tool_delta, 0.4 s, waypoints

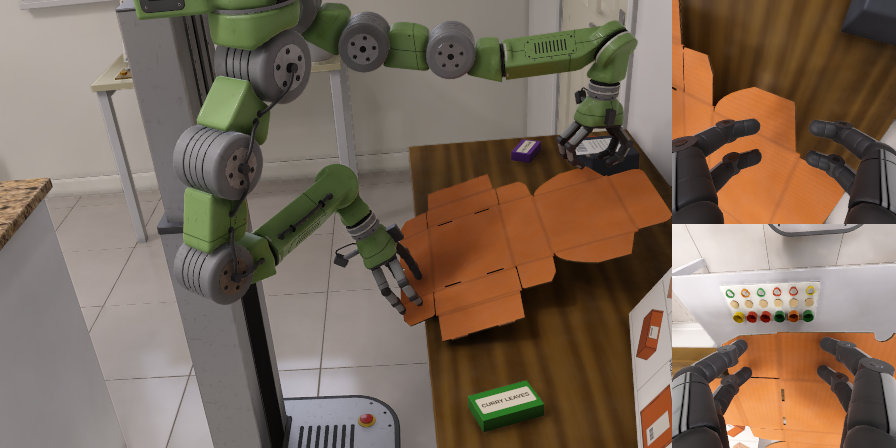R 53 836 1210, 46 88 -10, 9 7 99, 80, tips 18 -48 146, 18 48 146, -18 48 147, -18 -48 147. L 460 714 1435, -11 99 -2, 97 11 20, 48, tips 19 32 131, 18 -32 131, -18 -32 131, -18 32 131. Base. Camera 849, -5 49 87, 99 11 0

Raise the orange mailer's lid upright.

R500499501501500500501i500501500m500501500r500499500 L501496518501500500501t500500500i500499500m500499500r500501500 B500500500
